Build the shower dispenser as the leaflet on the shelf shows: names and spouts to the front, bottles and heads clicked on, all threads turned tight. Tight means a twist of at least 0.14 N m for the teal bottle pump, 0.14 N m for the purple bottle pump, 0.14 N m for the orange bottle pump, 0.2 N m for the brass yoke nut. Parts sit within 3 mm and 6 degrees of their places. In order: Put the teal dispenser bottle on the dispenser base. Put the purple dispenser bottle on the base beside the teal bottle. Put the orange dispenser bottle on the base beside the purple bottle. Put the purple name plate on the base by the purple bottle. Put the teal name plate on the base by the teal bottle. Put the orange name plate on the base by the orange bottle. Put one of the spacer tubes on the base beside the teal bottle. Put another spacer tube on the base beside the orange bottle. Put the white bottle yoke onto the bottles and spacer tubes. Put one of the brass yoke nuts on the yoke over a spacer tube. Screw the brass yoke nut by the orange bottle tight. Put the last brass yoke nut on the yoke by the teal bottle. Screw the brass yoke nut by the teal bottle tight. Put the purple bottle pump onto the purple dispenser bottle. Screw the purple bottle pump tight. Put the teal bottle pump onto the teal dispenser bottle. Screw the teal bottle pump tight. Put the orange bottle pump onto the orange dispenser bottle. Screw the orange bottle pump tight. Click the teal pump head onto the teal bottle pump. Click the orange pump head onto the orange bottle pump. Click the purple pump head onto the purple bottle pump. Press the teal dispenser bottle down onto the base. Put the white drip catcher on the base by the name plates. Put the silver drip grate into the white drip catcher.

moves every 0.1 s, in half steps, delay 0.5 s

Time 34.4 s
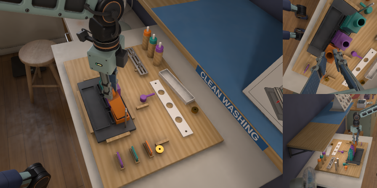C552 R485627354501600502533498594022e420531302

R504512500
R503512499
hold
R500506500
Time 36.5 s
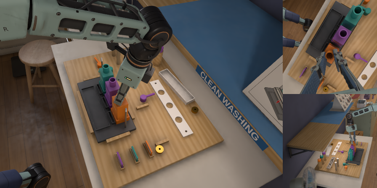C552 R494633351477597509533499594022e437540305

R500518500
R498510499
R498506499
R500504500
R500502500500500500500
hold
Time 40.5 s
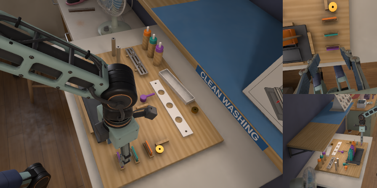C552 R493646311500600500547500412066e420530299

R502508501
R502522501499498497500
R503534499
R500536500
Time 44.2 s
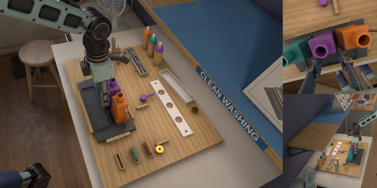C552 R477647364501600499541499409042e417534316

R500508500
R500512500502500501500
R500512500
R500512500
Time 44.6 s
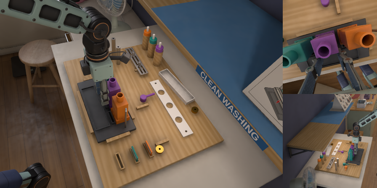C552 R477647364501600500541499409042e417534316

R500512500
R500512500
R500510500
R500510500
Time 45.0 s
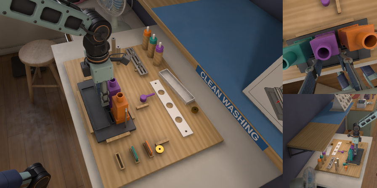C552 R477649364501600500541500409042e417534317

R500508500
R500500500
hold
hold
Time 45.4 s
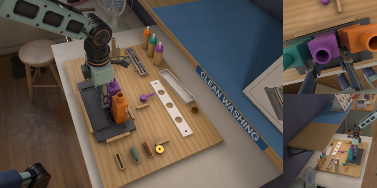C552 R477652364501600500541500409042e418535318

hold
hold
hold
R500500500500500500523
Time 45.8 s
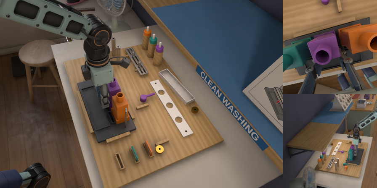C552 R477652364501600500542500409042e418535318

hold
hold
hold
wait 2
R500494500
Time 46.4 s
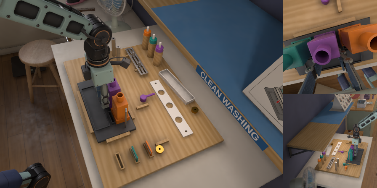C552 R477652364501600500542500409056e418535318

R500480500
R501466494
R500460480
R503462457
R508472422
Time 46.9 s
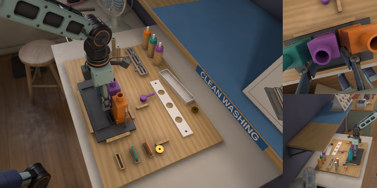C552 R477652364501600500542500409066e418535317

R520482397
R537494385
R554504386
R570512394497500501500
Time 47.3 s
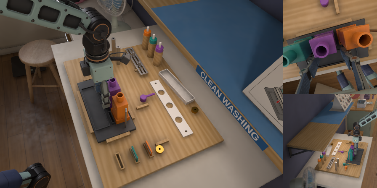C552 R477644359501600500542500409066e415532312

R580518405
R581522421
R573520439
R553514459
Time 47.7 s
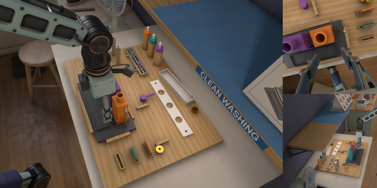C552 R484642336501600501542500409066e414529303

R531508477
R512504493
hold
R500500500
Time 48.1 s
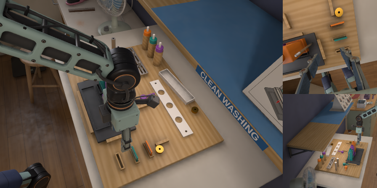C552 R499646319500600500542500409066e426533303

hold
R500506500
R499520502
R499532502
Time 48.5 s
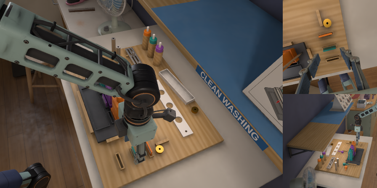C552 R505647315500600500542500409066e429535303

R502536501
R500530500
R500516500
hold
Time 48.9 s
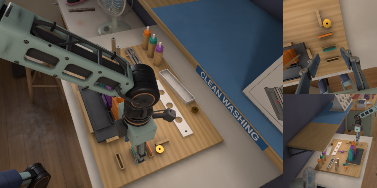C552 R505648315501600499542499409066e430535304

hold
R500500500500500500468
hold
hold
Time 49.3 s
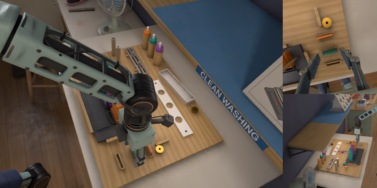C552 R505655315500600499542499409066e432537305

hold
hold
hold
hold
hold
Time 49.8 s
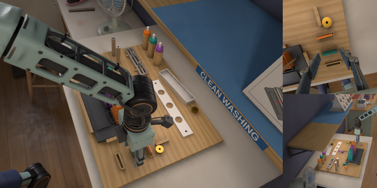C552 R505655315500600499542499409046e432537305

hold
R500486500
R500470500
R490456511
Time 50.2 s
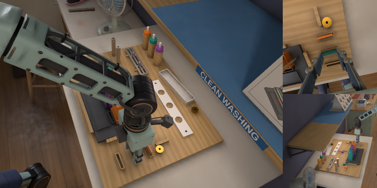C552 R505655315500600499542499409042e432537305

R475450524
R449458547
R425476571
R411492586
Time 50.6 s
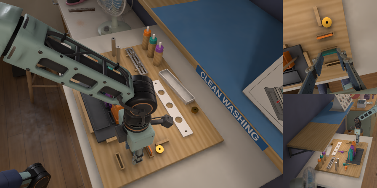C552 R505653315501600499542499409042e431536304

R407500593
R415506601
R425508606
R440510613
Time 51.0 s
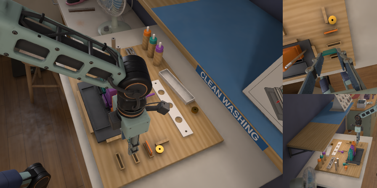C552 R497644322501600500541499409042e421531303

R452508621
R470510621
R485510610
R497508587
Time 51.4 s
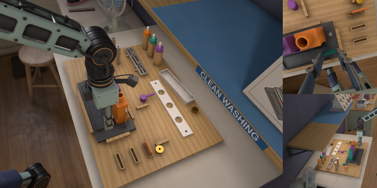C552 R477645346501600499541499409042e413530306

R500504555
R503500526
hold
hold
